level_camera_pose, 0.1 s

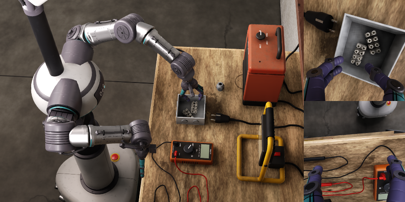R -105 1370 689, 0 100 0, 11 0 99, 83, tips 0 -50 96, 8 49 97, -8 49 97. L 63 1418 953, 21 97 -12, -97 20 -11, 29, tips 0 20 96, 8 -20 97, -8 -22 97. Camera 1492, -5 83 55, 100 6 0
R474843422500600500511500599083t500500500i500500500m500500500 L516855488521597488403520489029t500500500i500500500m500500500

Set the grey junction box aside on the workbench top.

L515851489522596485405518476030t500501500m500501500
